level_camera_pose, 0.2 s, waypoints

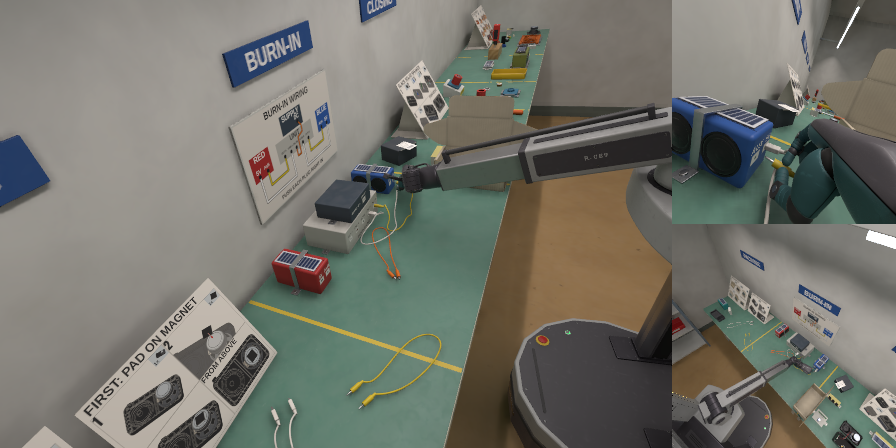R 142 743 1249, -27 84 47, 40 -35 85, 0, tips 19 37 104, 19 56 104, 7 33 70, -8 28 64, -17 31 56. Base. Camera 785, -9 58 81, 99 15 0
R535686562473584547540465585000t500500500i500500500m500500500r500500500l500500500 B500500500

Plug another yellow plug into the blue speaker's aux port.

R535687563474584547539465585000t501507495i501494497r500500499l500500501
